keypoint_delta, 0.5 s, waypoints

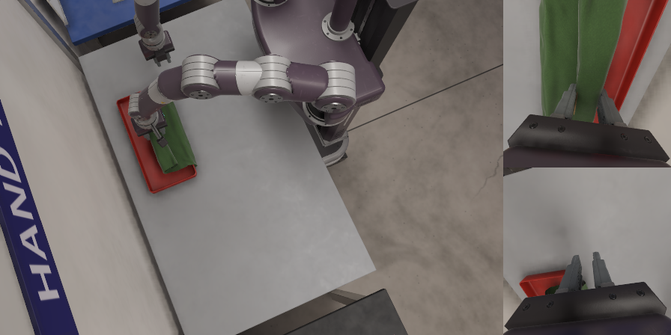R -307 1386 675, -1 100 0, 92 1 39, 24. L -328 1410 433, -5 100 -2, -92 -6 -39, 40. Base. Camera 1462, -1 98 22, 100 1 0

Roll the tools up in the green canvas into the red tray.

R500500500500500500500500500 L465526486502500501491501496
